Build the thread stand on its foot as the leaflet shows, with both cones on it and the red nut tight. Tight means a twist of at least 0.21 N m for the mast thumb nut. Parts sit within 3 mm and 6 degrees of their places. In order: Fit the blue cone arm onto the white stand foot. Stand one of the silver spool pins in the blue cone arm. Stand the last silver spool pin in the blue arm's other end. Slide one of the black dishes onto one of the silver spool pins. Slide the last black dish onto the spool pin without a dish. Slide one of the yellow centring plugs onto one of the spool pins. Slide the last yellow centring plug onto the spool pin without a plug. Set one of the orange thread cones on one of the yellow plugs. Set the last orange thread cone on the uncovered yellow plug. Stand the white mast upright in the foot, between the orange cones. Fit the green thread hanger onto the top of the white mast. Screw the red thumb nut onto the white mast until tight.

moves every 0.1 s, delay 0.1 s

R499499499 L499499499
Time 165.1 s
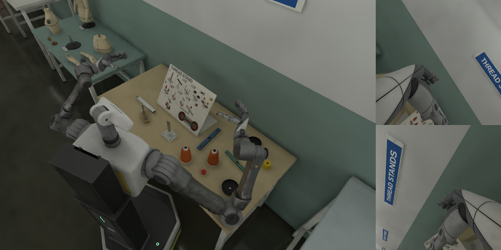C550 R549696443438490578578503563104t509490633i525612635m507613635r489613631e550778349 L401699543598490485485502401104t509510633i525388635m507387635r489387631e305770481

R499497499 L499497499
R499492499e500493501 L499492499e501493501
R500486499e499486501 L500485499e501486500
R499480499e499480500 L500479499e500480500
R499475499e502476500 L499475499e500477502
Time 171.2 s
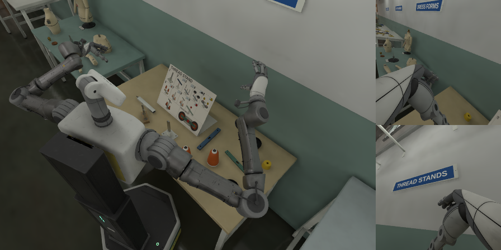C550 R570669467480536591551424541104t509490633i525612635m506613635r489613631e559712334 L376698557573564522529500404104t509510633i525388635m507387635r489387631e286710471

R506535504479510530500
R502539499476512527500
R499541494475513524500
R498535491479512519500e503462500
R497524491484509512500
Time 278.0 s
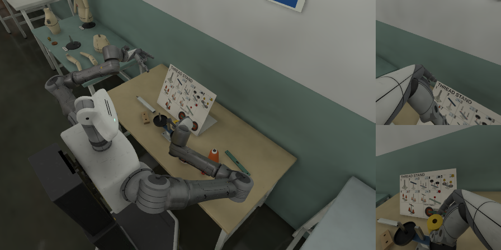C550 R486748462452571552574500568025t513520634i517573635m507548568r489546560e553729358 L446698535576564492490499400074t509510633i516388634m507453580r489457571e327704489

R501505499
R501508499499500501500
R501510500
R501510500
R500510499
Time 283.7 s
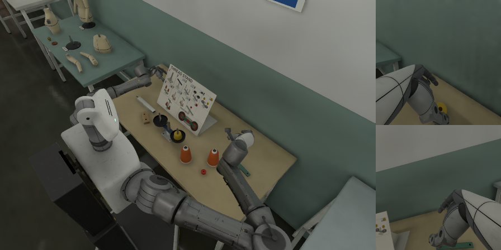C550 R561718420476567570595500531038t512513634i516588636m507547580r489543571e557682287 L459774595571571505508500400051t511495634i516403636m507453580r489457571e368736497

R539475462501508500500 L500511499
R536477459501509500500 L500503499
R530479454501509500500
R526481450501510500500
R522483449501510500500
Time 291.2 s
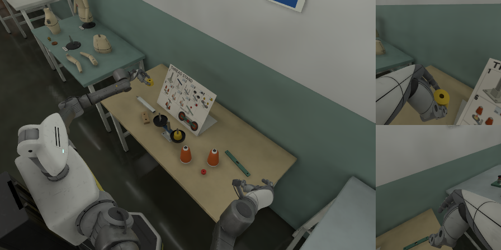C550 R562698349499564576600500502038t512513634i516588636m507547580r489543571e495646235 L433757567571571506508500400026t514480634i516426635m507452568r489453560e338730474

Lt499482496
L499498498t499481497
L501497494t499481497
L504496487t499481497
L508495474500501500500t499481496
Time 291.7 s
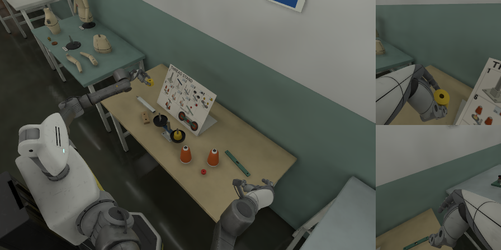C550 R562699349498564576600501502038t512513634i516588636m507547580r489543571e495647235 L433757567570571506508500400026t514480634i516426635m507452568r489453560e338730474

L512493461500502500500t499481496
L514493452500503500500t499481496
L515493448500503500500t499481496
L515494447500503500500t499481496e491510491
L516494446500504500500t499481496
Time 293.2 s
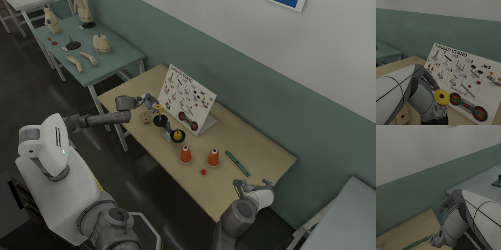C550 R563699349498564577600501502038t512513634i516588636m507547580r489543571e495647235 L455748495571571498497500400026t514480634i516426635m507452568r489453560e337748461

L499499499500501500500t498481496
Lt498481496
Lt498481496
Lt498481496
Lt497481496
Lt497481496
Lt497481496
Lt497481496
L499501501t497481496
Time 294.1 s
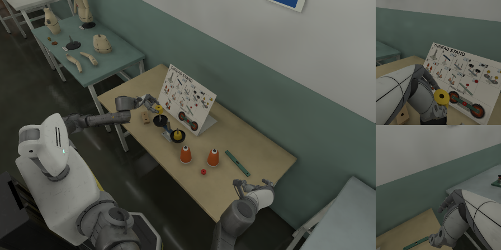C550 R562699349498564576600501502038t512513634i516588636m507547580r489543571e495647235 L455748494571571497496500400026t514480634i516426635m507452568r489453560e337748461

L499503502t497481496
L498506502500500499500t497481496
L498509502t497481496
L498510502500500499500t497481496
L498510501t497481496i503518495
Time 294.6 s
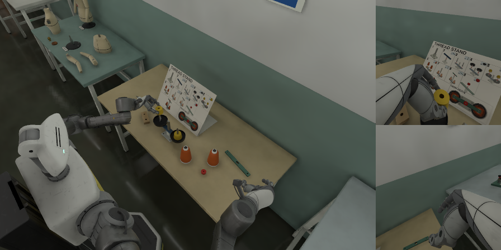C550 R562699349498564576600501502038t512513634i516588636m507547580r489543571e495647235 L455751495571570497496500400026t514480634i516426635m507452568r489453560e336749460

L499512500500500499500t497481496
L499518500t497481496e497506492
L499524500t496481496e497508490
L499529500t497481496e498512488
L498529500t497481496e499513487
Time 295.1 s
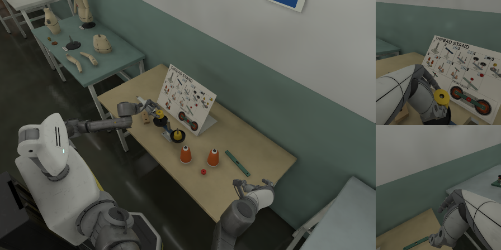C550 R562699349498564576600501502038t512513634i516588636m507547580r489543571e495647235 L455761495572569497495500400026t514480634i517426635m507452568r489453560e334753456

L498526499t497481496e499511488
L499520499t497481496e500508490
L499512500t497481496e501505494
L499505500t497481496e501502498
Lt497481496
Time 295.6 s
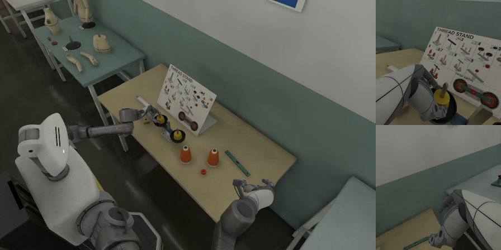C550 R562699349498564576600501502038t512513634i516588636m507547580r489543571e495647235 L455772495572569497495500400026t514480634i517426635m507452568r489453560e333758450

Lt497481496
Lt497481496
Lt497481496
Lt497481496
Lt497481496
Lt497481496
Lt497481496
Lt497481496
Lt497481496
L499500500t497481496
Lt497481496
Lt497481496
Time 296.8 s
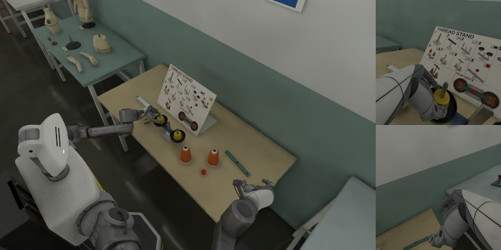C550 R562699349498564576600501502038t512513634i516588636m507547580r489543571e495647235 L455773495572569497496500400026t514480634i517426635m507452568r489453560e333758450

Lt497481496
Lt497481496
Lt497485497i501514496
Lt499494499i501506499
Lt500501500i500499500
hold
Li500499500
Lt500501500
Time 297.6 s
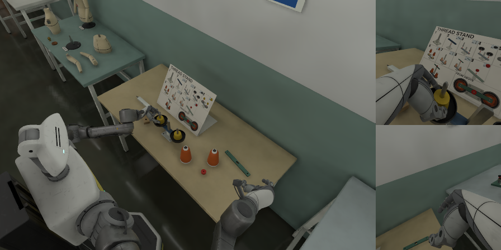C550 R562699349498564577600501502038t512513634i516588636m507547580r489543571e495647235 L455773495572569497496500400028t513482634i517425636m507452568r489453560e333758450

Lt499502500i500498500
Lt499506500i500492500m500501503r500501503
Lt499508500i500487500m500501506r500501505
Lt499505500i499490500m500500506r500501506
Lt500501500m500500507r500501506
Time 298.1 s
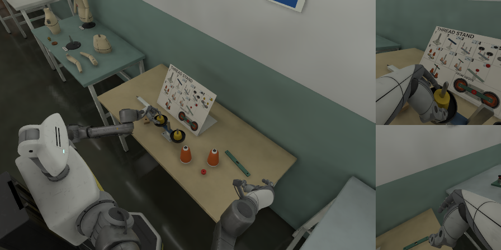C550 R562699349498564576600501502038t512513634i516588636m507547580r489543571e495647235 L455773495572569497496500400037t512487634i517417636m507453571r489454563e333758450

Lt500498500m500500506r500501505
Lt501497500r500502504
Lm500500503r500502503
hold
hold
L496496500t499505500i500495500
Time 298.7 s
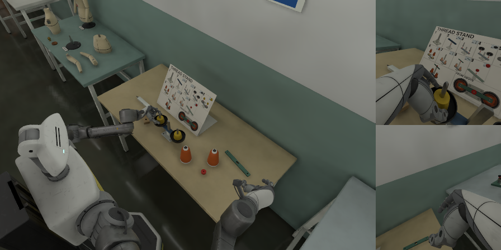C550 R562699349498564576600501502038t512513634i516588636m507547580r489543571e495647235 L455773495572569497496500400039t512487634i516412636m507453580r489457571e333758450

L492492500t499508500i500492500
L485487501t498511500i500490500
L481482500t498511500i500489500
L483476497t499508500
L489469495500501500500e490483512
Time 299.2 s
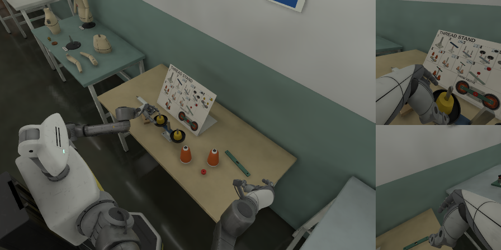C550 R562699349498564577600501502038t512513634i516588636m507547580r489543571e495647235 L449768495572569497496500400055t511498634i516400636m507453580r489457571e328755451

L499460489500503500500e499481518
L509453483500504499500e510482522
L517455476500505499500e520486522
L522463470500506499500e527491519
L528476463499508499500e533500512
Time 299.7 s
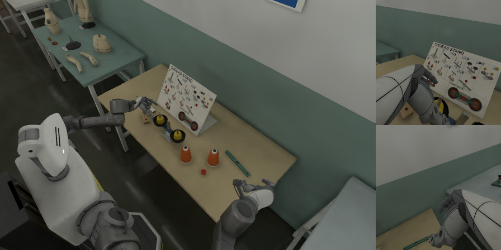C550 R562699349498564576600501502038t512513634i516588636m507547580r489543571e495647235 L450749489573569494492500400062t510502634i516396636m507453580r489457571e330747460

L534488457499509499500e538508505
L537494453500510498500e542511501
L537497452500510498500e542512498
L537498452499510498500e543511496
L536500453499510498500e542510493
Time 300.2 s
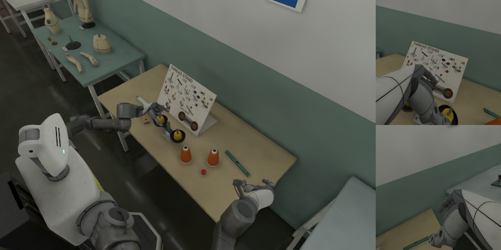C550 R562699349498564576600501502038t512513634i516588636m507547580r489543571e495647235 L469740464572567482475500403062t510502634i516396636m507453580r489457571e350751462

L532510458499509498500e533513488
L527523465499508499500e521517483
L521536472499506499500e508520479
L515544479500505499500e499521478
L509538485500503499500e496517481
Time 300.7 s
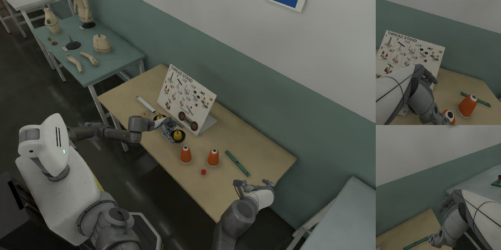C550 R563699349498564576600501502038t512513634i516588636m507547580r489543571e495647235 L486749443570565470461500408062t510502634i516396636m507453580r489457571e366758455

L505525491499502499500e497511487
L502512496e498504494
hold
hold
hold
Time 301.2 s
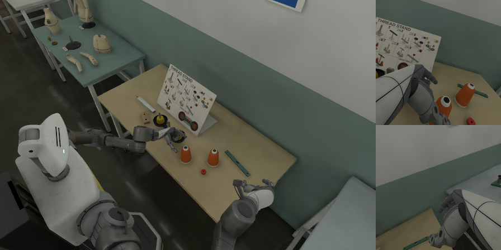C550 R562699349498564576600501502038t512513634i516588636m507547580r489543571e495647235 L490761438569564467457500410062t510502634i516396636m507453580r489457571e364763449

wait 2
L500503500t500499500
L503508498t501496500i500504500
L505514497
L506517496t501496500
L507519497501500499500t501496500i500503500
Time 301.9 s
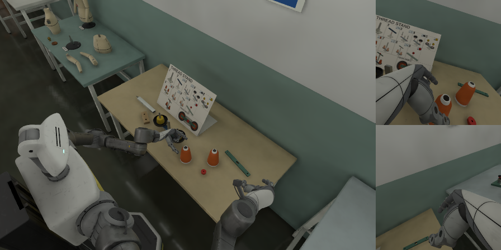C550 R563699349498564577600501502038t512513634i516588636m507547580r489543571e495647235 L491765437569565467457499410057t511499634i516400636m507453580r489457571e365765447

L507518496t501496500i500503500
L505515497t501496500i500503500e503504494
L504510497t501496500i500503500
L502505499t501496500i500503500
Lt501496500i500503500
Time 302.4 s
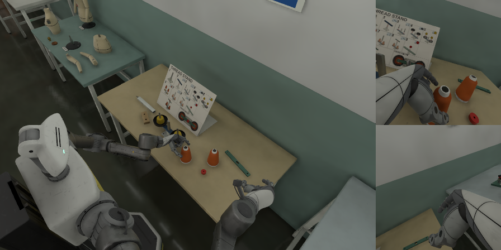C550 R563699349498564577600501502038t512513634i516588636m507547580r489543571e495647235 L495773435569564468457501410049t511493634i516404636m507453580r489457571e366768443

Lt501496500i500503500
Lt501496500i500503500
Lt501496500i500503500
Li500504500
Lt500497500
Li500504500
Li500504500
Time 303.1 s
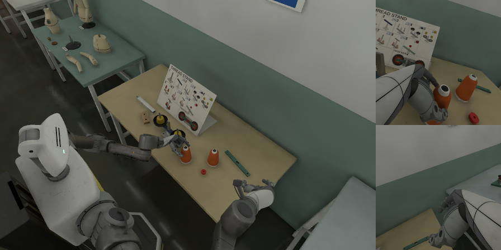C550 R563699349498564577600501502038t512513634i516588636m507547580r489543571e495647235 L495774435569564468457501410038t513485634i516411636m507453580r489457571e366768442

Li500504500
Lt500503500i500505500
Li500505500
Li500506500
Li500506500
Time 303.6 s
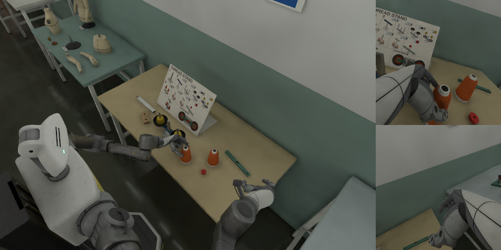C550 R563699349498564577600501502038t512513634i516588636m507547580r489543571e495647235 L495774435569564468457501410036t512487634i516418636m507453580r489457571e366768442

Lt500495500i500505499m500500499
Lt501487499i501511497m500500497r500499497
Lt501479497i502518495m500500496r500500497
Lt501478497i502520495r500500497
Lt501477497i502521495m500500497r500500497
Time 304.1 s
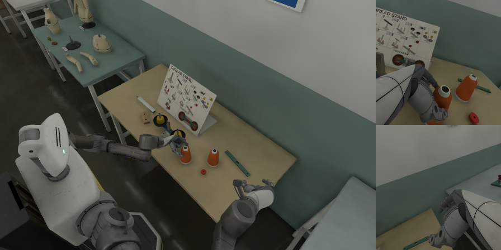C550 R563699349498564577600501502038t512513634i516588636m507547580r489543571e495647235 L495774435569564468457501410032t513485634i516422635m507453577r489456569e366768442

Lt501478497i503521495m500500497r500500497
Lt501478496m500500497r500500497
Lt501478496m500500497r500499497
Lt501478496m500500497r500499497
Lt501478497m500500497r500499497
L498495500t501478497m500500497r500499497
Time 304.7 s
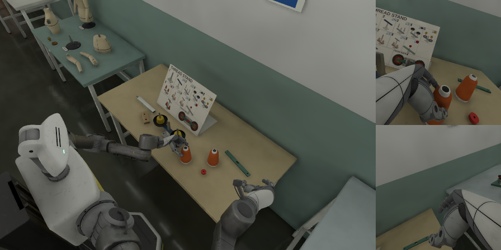C550 R563699349498564577600501502038t512513634i516588636m507547580r489543571e495647235 L495774435569564468457501410031t513484634i517422635m507453572r489456564e366768443

L498490500t501478496m500499497
L499482501t501478496r500499499
L499473501t501478496r500499499
L497461503500499500500t501478496e512487517
L496452506t501478496e515482522
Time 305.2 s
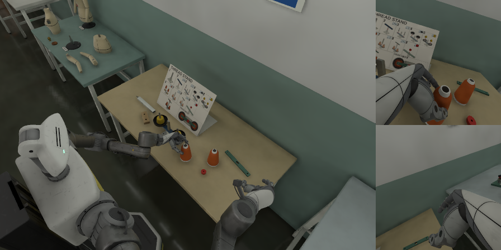C550 R563699349498564577600501502038t512513634i516588636m507547580r489543571e495647235 L495769436570564468458501409032t513485634i517422635m507452568r489454561e368767445

L495447509500499500500t501478496e518479523
L494444511500499500500t501478496e519477523
L491445517500498500500t501478496e515475524
L488449523500497500500t501478496e510474524
L486453529500496500500t501478496e504473524
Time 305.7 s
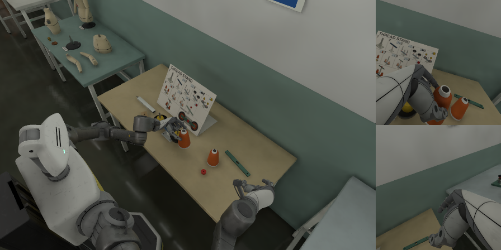C550 R563699349498564577600501502038t512513634i516588636m507547580r489543571e495647235 L493739441570564470460500408032t513485634i517422635m507452568r489454560e376756457

L484457533500495500500t501478496e500474523
L484468532500495500500t501478496e494480518
L486484528500496500500t501478496
L489508523500497500500t501478496
L491527517500497500500t501478496
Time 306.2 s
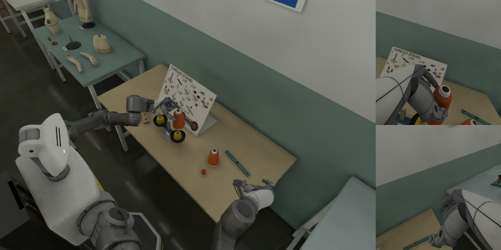C550 R562699349498564577600501502038t512513634i516588636m507547580r489543571e495647235 L486721458572564475467500405032t513485634i517422635m507452568r489454560e374744467

L494528510t501478496
L496521505t501478496
L497511502t501478496
L498503501t501478496
Lt501478496
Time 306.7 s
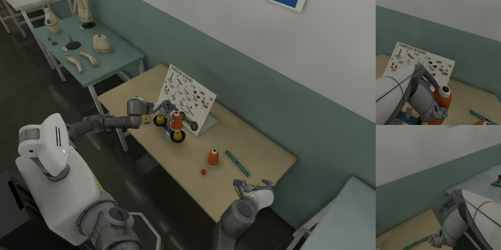C550 R563699349498564577600501502038t512513634i516588636m507547580r489543571e495647235 L483733463573564477470500405032t513485634i517422635m507452568r489454560e366750463

Lt501478496
Lt501478496
Lt501478496
Lt501478496
Lt501478496
Lt501478496
L499502501t501478496
L499505501t501478496e497501500
L498508502499499500500t501478496e495502499
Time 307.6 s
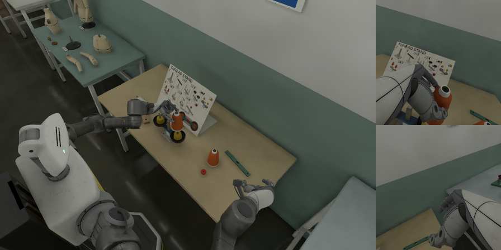C550 R563699349498564577600501502038t512513634i516588636m507547580r489543571e495647235 L483734463573564477470500405032t513485634i517422635m507452568r489454560e366751463

L498510502t501478496
L498510501t501478496
L499511500t501478496
L499518500t501478496
L499525500t501478496
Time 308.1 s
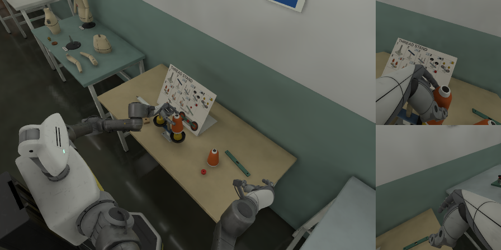C550 R562699349498564577600501502038t512513634i516588636m507547580r489543571e495647235 L483739464573564477471499404032t513485634i517422635m507452568r489454560e363753461

L498529500t501478496
L498531500t501478496e489512488
L499526500t501478496
L499519500t501478496
L500512498502500501500t501478496
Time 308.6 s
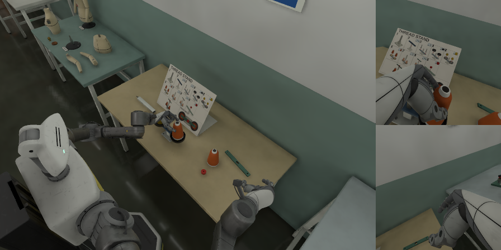C550 R562699349498564577600501502038t512513634i516588636m507547580r489543571e495647235 L484755464573564477471499404032t513484634i517422635m507452568r489454560e358759455

L502506497503500503500t501478496
L502502496503500503500t501478496
L501501497503500503500t501478496
Lt501478496
L500500499t501478496
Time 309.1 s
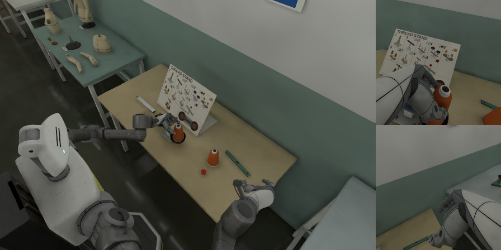C550 R563699349498564577600501502038t512513634i516588636m507547580r489543571e495647235 L485758463570569480471502404032t513484634i517422635m507452568r489454560e360760454

Lt501478496
Lt501478496
L498499500t501478496
Lt501478496
Lt501478496
Lt501478496
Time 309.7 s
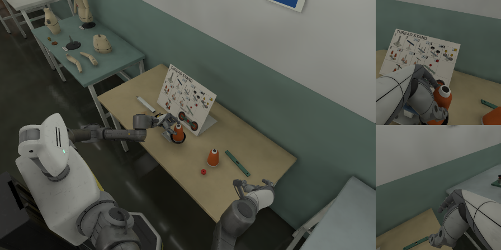C550 R563699349498564577600501502038t512513634i516588636m507547580r489543571e495647235 L485758463570569480471502404032t513484634i517422635m507452568r489454560e360760454

Lt500483498i501516497
Lt500494499i500505499
Lt500501500i501500500
L499500500i501500500
Lt500501500i500499500
hold
Lt500502500i500497500
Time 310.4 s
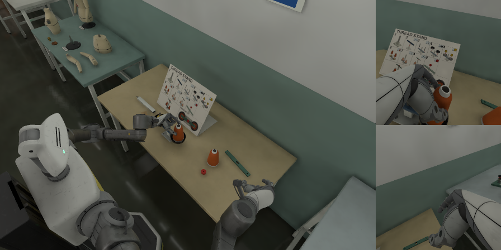C550 R563699349498564577600501502038t512513634i516588636m507547580r489543571e495647235 L485759463570569480471502404035t512487634i517420635m507452568r489454560e361760454

Lt499506500i500491500m500501503r500501503
Lt499507500i500488500m500501507r500502506
Lt499503500i499491500m500502508r500502508
Lt500499500m500500507r500502507
Lm500500505r500501505
